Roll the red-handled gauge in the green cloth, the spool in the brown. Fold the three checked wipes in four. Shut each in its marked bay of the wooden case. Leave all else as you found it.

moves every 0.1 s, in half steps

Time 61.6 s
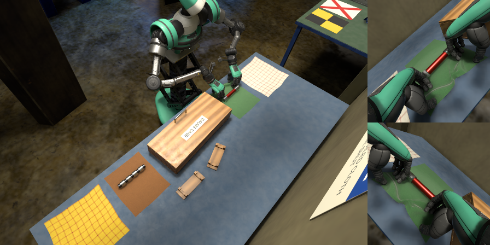C555 R564809526506600507587498452031t515514625i521559626m504561625r487560622l472561609e458772513 L590808553492599494451502587024t515477624i521437625m504438625r487440622l473438609e607770659

R506506495i500494500m500496500r500495500l500494500 L502508493i500504500m500504500r500505500l500504500
R506506495i500494500m500495500r500495500l500494500 L501508494502500499500i500505500m500504500r500505500l500505500
R506506495i500494500m500495500r500495500l500494500 L503508495i500505500m500504500r500505500l500505500
R505508496i500494499m500495500r500495500l501494500 Li500505500m500504500r500505500l500505500
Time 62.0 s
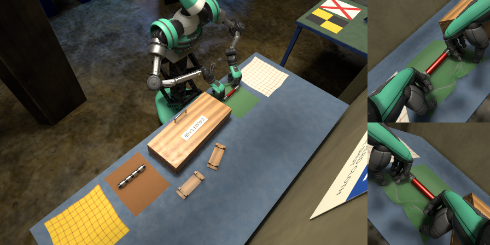C555 R565809526506600507588498452026t515514625i521553626m504556625r487554622l472554610e459772513 L590808552493600494452502587022t515479624i521443625m504442625r487446622l472444609e607770658

R503508497i500494499m500495500r500494500l501495500 L503506497i500505500m500504500r500506500l500505500
Rm500495500r500495500 Li500505500m500505500r500505500l500505500
Rt500513499m500498499 Li500505500l500505500
Rt501524496i499493497m500496498 L500508500i500505499m501500500
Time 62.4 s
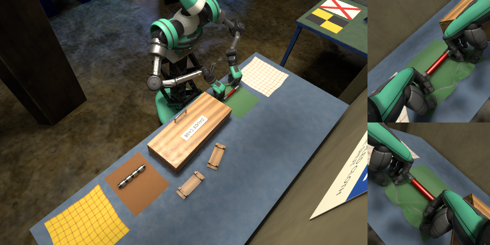C555 R566809525507600507588497452016t515518625i521546624m504552626r487548622l473549610e459772513 L591808551493600494452502588016t515478624i521448626m504446625r487452622l472450609e607770657

Rt502533491i499489494m500492496 Lt500495500i500502499m500501500l500501500
Rt503534489i499488494m501491496 Lt501480496i499508497m500504499
Rt503527490m501492497 Lt503466488i499514493m500509496
Lt505460482i498520490m501513494
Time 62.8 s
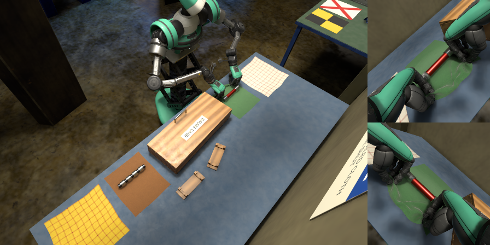C555 R565809526507600507587498452000t514531623i519543623m505544622r487547622l473549610e459772513 L591808551493600494452502587001t515466623i520452625m504447625r487453622l472451609e607770657

Rt504525491m500497500 Lt505466483i499521489m501512494
Rt504526491m500496499 L498504504m501508497r502505497
Ri499488494 Lt506468484i498523488m501509497
Lt506467484m501510497
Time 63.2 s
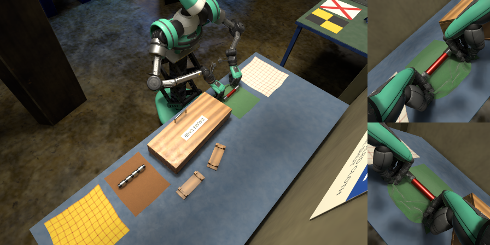C555 R565809526507600507587498452000t515532623i520544624m505544623r487547622l473549610e459772513 L591809551493600494452502587000t514463622i521451625m504452623r489456620l472451609e607770657

Rt503526490m500495498 Lt506467483m501510496r500501500
R502504499t503526490 Lt506466483m501511495r499499500
hold
Rt503526490 Lm502511495r499500500
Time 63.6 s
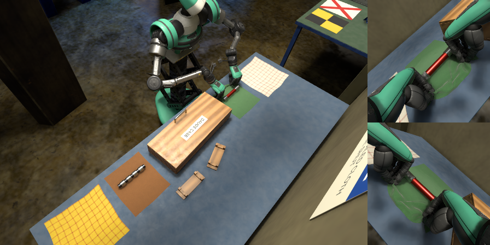C555 R565809526506600507587498452000t515533623i521544624m503543623r487547622l473549610e459772513 L590809551493600494452502588000t515462623i521451625m503453624r488457619l472451609e607770657

Lt506466482
hold
Lr501501500
R502502499 L500506503
R502500499 L501504502
R500496497 L501498502
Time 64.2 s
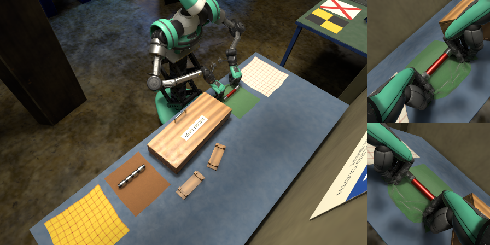C555 R565809526506600507587498452000t515534623i521545624m503543623r487547622l473549610e459772513 L591808551493600494452502588000t515462623i521451625m503454625r489458619l472451609e607770657

R500488497 L503492503
R502482496500500503500 L503484500t505465481
R502476496 L504478499503500500500
R502476493 L505476496
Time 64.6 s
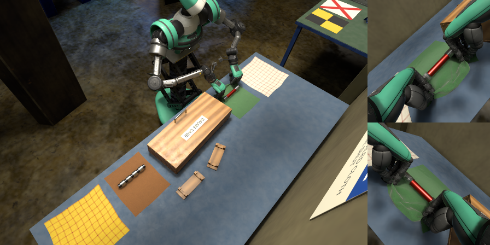C555 R566806525505600507587499452000t515534623i522545624m503543623r487547622l473549610e460771512 L591806551493600495452501587000t515462623i521451625m503454625r489458619l472451609e607769657

R504476492503500503500 L506476495504500502500
R507478489504500505500 L509478492
R513480487502498506500 L512480490505500503500
R511484486502498506500 L514484489507500505500
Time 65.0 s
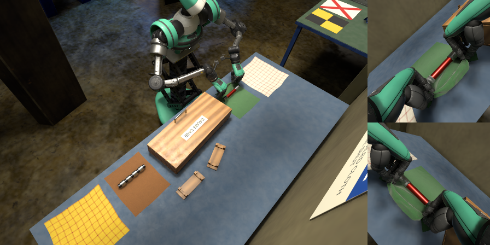C555 R567802523502600509588502452000t515535623i522545624m503543623r487547622l473549610e463770511 L593801550491600498452498587000t515462623i521451625m503454625r489458619l472451609e609768654

R513484484503500507500 L516484487507500505500
R511486486505500506500 L514486489507500502500
R513486487504500505500 L512486490506500501500
R508488488501500504500 L509490492504500502500
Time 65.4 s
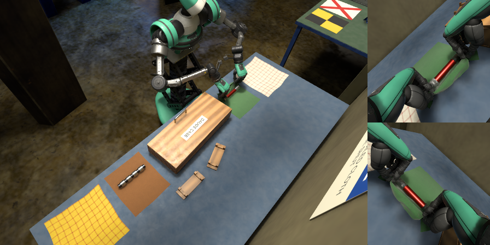C555 R569799520498599511588507452000t515535623i522545624m503543623r487547622l473549610e468769510 L596799548489599502452493587000t515462623i521451625m503454625r489458619l472451609e610766649

R505492493 L506492495
R503496497 L503496497
hold
L500500500
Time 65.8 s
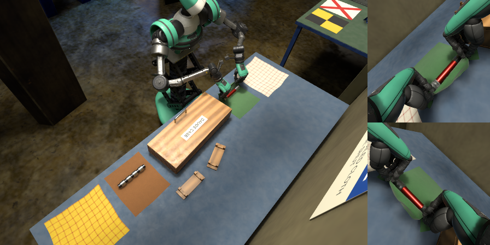C555 R570798519497599511587508452000t515535623i522545624m503543623r487547622l473549610e469768510 L597798547488599503452492587000t515462623i521451625m503454625r489458619l472451609e610766648

hold
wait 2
R502500499501500502500 L502500499501500502500
R503500497 L503500497
R505500493503500503500 L506500495504502502500
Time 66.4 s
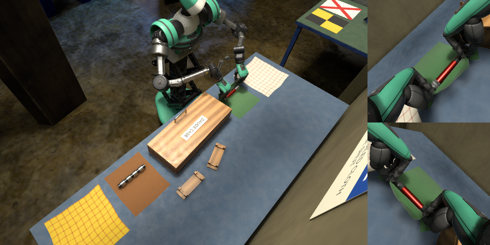C555 R571798518496599512587509452000t515535623i522545624m503543623r487547622l473549610e470768510 L597798547488599503452491587000t515462623i521451625m503454625r489458619l472451609e610766648

R508500491503498503500 L508500491504502502500
R510500490504498505500 L511500488504500502500
R512500490502500506500t503525490 L511500488505500503500
R514500489503500507500 L514502489505500503500
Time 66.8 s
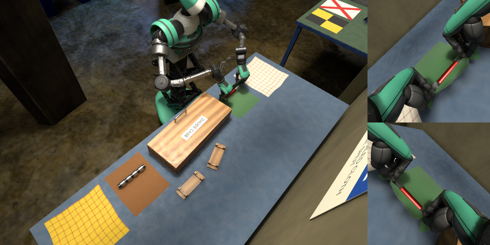C555 R572798516493599514587513453000t515535623i522545624m503543623r487547622l473549610e473768510 L599798545486599507453487587000t515462623i521451625m503454625r489458619l472451609e610766645

R514500489 L514502489507500502500
R513502487502498506500t503525489 L513502487507500502500
R513500487502500506500 L513500487505502503500
R513502487505500506500 L514502489505502503500
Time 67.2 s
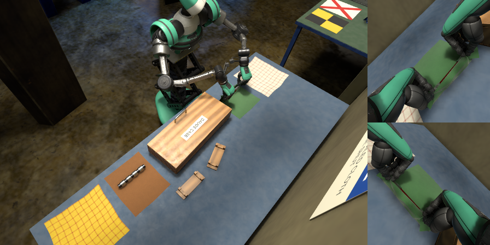C555 R575798514488598516587518454000t515535623i522546624m503544624r487547622l473549610e478767510 L602798542484598511453482587000t515462623i521451625m503454625r489458619l472451609e610765641

R511502488505500506500 L513502487505500503500
R513502487502500506500 L513502487507500502500
R513502487502500506500 L513504487507500502500
R511504488502500506500 L513504487505500503500
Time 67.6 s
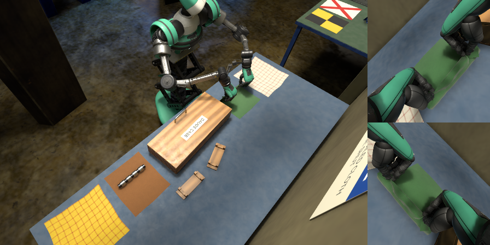C555 R578799511484597518586523454000t515535623i522546624m503544624r487547622l473549610e482766510 L605799540481597516454477586000t515462623i521451625m503454625r489458619l472451609e609764636

R511504488502498506500 L514504489505500503500
R511504488502498506500 L514504489505502503500
R511504488505500506500 L513506487507502502500
R511506488505500506500 L511506488508500504500
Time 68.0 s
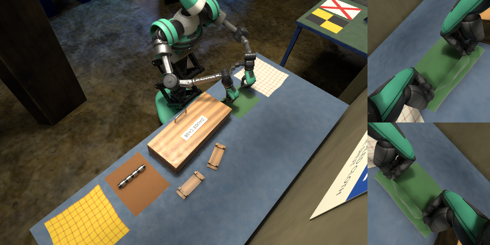C555 R580800509479596521585528456000t515535623i522546624m503544624r487547622l473549610e486765510 L607800537479596520456472585000t515462623i521451625m503454625r489458619l472451609e609763632

R511508488502500506500 L511508488507500502500
R510510490501498504500 L511510491504500502500
R508510491501500504500 L511510491504500502500
R507510492503500503500 L509510492
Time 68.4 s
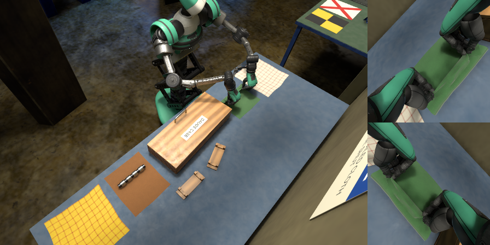C555 R582802507476594522584532457000t515535623i522546624m503544624r487547622l473549610e490764511 L610802536477594524456468584000t515462623i521451625m503454625r489458619l472451609e608762628

R506510495 L505510493503500500500
R503508495501500502500 L502508496501502502500
R503504497 L503504497
L502502499500500500500
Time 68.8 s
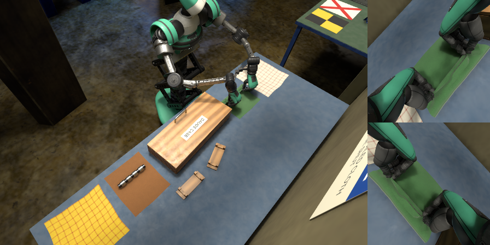C555 R583804506474594524584534457000t515535623i522546624m503544624r487547622l473549610e492764512 L610804534476594526457466584000t515462623i521451625m503454625r489458619l472451609e607762626

R500500500
hold
hold
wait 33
Rt503523491i498488494m501497498r500501500l499501500 Lt505468485i497521489m502508495r500498500l500499500
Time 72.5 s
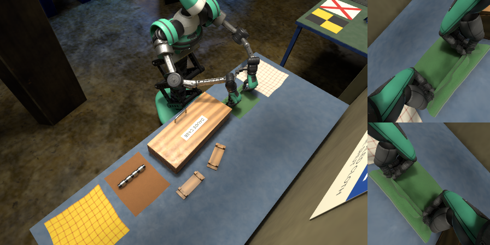C555 R583804506474594524584534457000t515535623i522546624m503544624r487547622l473549610e492764512 L611804534476594526457466584000t515462623i521451625m503454625r489458619l472451609e607762626

Rt501512496i499500499m500506500r500508501l499505500 Lt503483493i499508495m501498498r499491502l498494501
Rt501497500i500514502m500517502r499515501l498514501 Lt501502500i500490500m501484501r499480503l499485501
Rt501490501i501518501m501516501r500517501l500521501 Lt500512502i499485501m501481501r498480503l500485500
Rt501487502i501519501m501517501r501510499l501516500 Lt500516503i499483500m501482501r500488500l501486500
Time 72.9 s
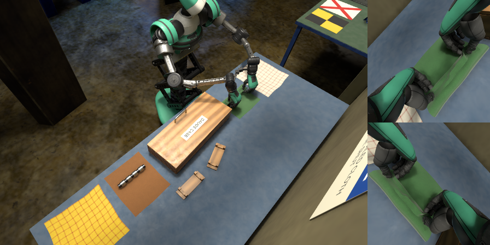C555 R583804506474594524584534457013t515532623i521561626m504559625r487562623l471566611e492764512 L611804534476594526457466584012t515466623i521439626m504438625r487439622l472437610e607762626

Rt500491501i500511499r501508499l501508499 Li499489500m501491500r500492500l501494499
Rt500497500i500503499l501501499 Li500496499l501496499
Rr500503500 Lt500503500i500501500r500496500
Ri500499500 Lm500501500
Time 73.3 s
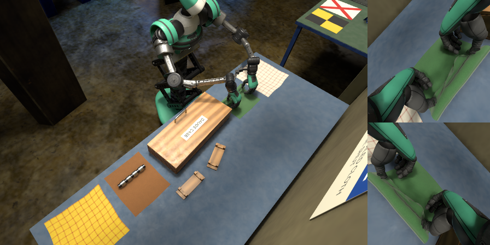C555 R583804506474594524584534457025t515526624i521567625m504567625r488567622l473569609e492764512 L611804534476594526457466584028t515475625i521433625m505433625r488433622l473431609e607762626

Li500501500
Lt500499500
Lt500498500
hold
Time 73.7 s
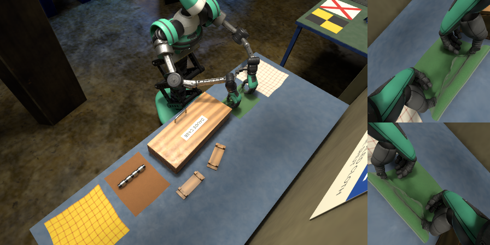C555 R583804506474594524584534457026t515526624i521567625m504567625r488567622l473569609e492764512 L611804534476594526457466584026t515474625i521433625m505433625r488433621l473431609e607762626

hold
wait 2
R500498500 L500496500
R502494499 L502494499
R505488496499500498500 L505488496
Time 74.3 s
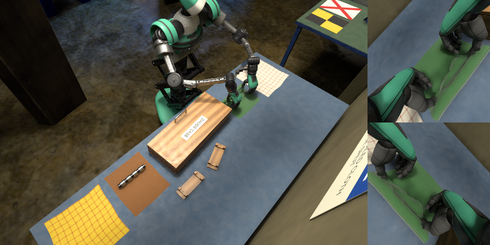C555 R583803506474594524584534457026t515526624i521567625m504567625r488567622l473569609e492764512 L611804534476594526457466584025t515474625i521433625m505433625r488433621l473431609e607762626

R505484493 L506486495497500500500
R505482491497500497500 L508480494496500498500
R505478491496500495500 L509478495495500497500
R501476492495500491500 L509476498492498496500
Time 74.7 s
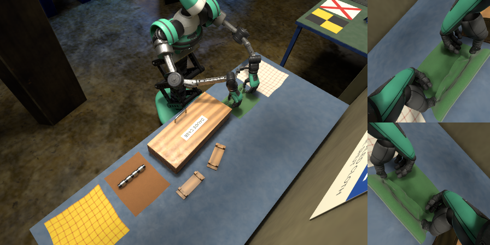C555 R584800504476595522585531456026t515526624i521567625m504567625r488567622l473569609e492762511 L612800533477595523456469584025t515474625i521433625m505433625r488433621l473431609e608761626

R497474493494502489500 L508476504489498493500e512492521
R493476495493502488500 L506474508487498493500
R492474496493502485500 L506474508485498491500
R489476496493502485500e466498489 L505476509487500493500
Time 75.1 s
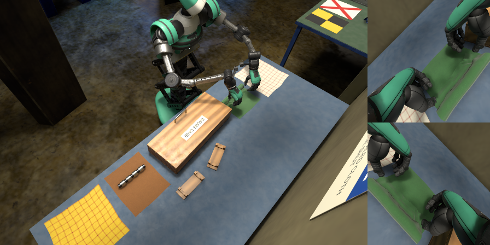C555 R584795503485597518586521454026t515526624i521567625m504567625r488567622l473569609e488763509 L614795534482597515454479586025t515474625i521433625m505434625r488433621l473431609e610760631

R489476496491502486500 L505476509487500493500
R491478495493500488500 L503478510488498494500
R492482496494500489500 L503482510489498493500
R493486498497500493500 L502486506492500496500
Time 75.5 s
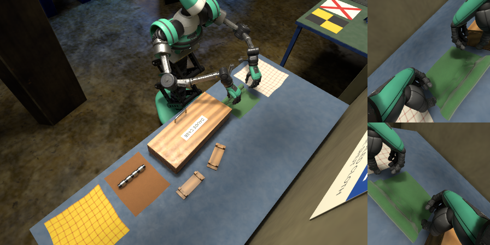C555 R582791501494599512588511453026t515526624i521567625m504567625r488567622l473569609e482762508 L615791535487599506452489587025t515474625i521433625m505434625r488433621l473431609e611760636

R496490498498500494500 L501490502496500498500
L501496502
L500498500499500498500
hold
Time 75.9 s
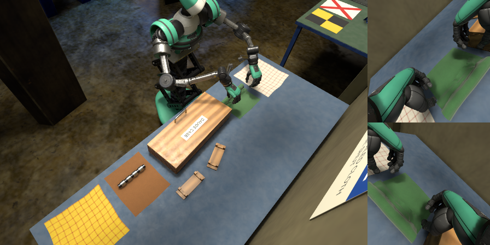C555 R582789501497599511588508453026t515526624i521567625m504567625r488567622l473569609e480762508 L615790535488599504452491587025t515474625i521433625m505434625r488433621l473431609e612760637

hold
Lt500499500i500499500
Lt514493500i501489501m499495502r500499500
Lt539476492i502467499m499472505r499487503l498495501
Lt550457477i504442487m499440496r498467502l494482498
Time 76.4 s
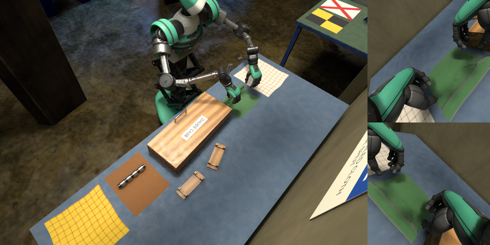C555 R582789501497599512588508453026t515526624i521567625m504567625r488567622l473569609e480762508 L615790535488599503452491587029t531467625i522421627m504426628r487430622l473430609e612760637

Lt537444461i504441476m500426480r496440488l490463490
Lt504442455i504458475m501447478r496442479l490458482
Lt491462469i502478481l494469483
Lt492482484m501491492l497484488
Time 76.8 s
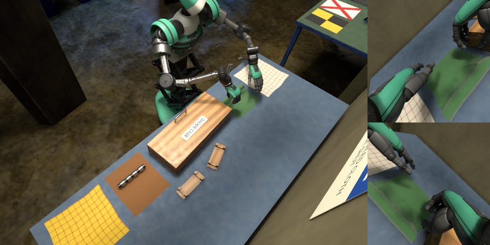C555 R582789501497599512588508453026t515526624i521567625m504567625r488567622l473569609e480762508 L615790535488599503452491587030t563402578i526361601m504354610r483365607l462386594e612760637

Lt493494496m500493492r500491491l499493493
L498500501t495498500r500493493l499495494
R499496498 L494500502499498498500t495498500
R497494493 L488502502497498497500t498499500
